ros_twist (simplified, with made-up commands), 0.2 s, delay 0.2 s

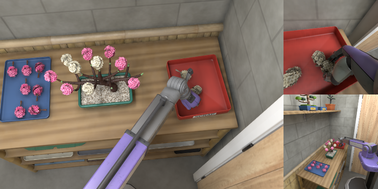R 416 -624 780, 45 -12 -89, -79 -51 -33, 40, tips 15 17 122, 24 72 123, 7 72 123, -8 28 64, -17 31 57. Base. Camera 9 -212 2053, 36 -15 -92, -39 -92 0

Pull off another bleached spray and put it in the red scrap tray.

twist: {linear: {x: 0.000, y: 0.000, z: 0.000}, angular: {x: 0.00, y: 0.00, z: 0.00}}
gripper: {position: 0.025}
thumb: {thumb_x: 0.000, thumb_y: 0.000, thumb_z: 0.000}
index: {index_x: 0.000, index_y: 0.000, index_z: 0.000}
middle: {middle_x: 0.000, middle_y: 0.000, middle_z: 0.000}
ring: {ring_x: 0.000, ring_y: 0.000, ring_z: 0.000}
little: {little_x: 0.000, little_y: 0.000, little_z: 0.000}
cmd_vel: {linear: {x: 0.000, y: 0.000}, angular: {z: 0.00}}
